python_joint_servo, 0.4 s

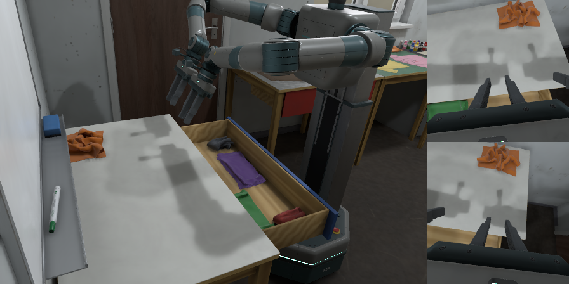R joints 105 44 -123 118 -122 59 86, 644 -238 913, 47 0 -88, 0 -100 0, 41. L joints 93 9 -105 99 61 -76 97, 655 -52 913, 47 -1 -88, -1 -100 0, 41. Torso joints 700. Base. Camera 1088 1028 1469, -40 -77 -49, -90 44 5
right.servo_j([1.829, 0.767, -2.146, 2.053, -2.130, 1.033, 1.496])
right.gripper.move(0.041)
left.servo_j([1.618, 0.152, -1.835, 1.723, 1.071, -1.334, 1.685])
left.gripper.move(0.041)
torso.move(0.700)
base.move(0.000, 0.000, 0.000)

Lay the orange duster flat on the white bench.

right.servo_j([1.830, 0.769, -2.146, 2.057, -2.131, 1.035, 1.498])
left.servo_j([1.620, 0.153, -1.834, 1.727, 1.071, -1.336, 1.688])
base.move(0.073, -0.032, 0.002)
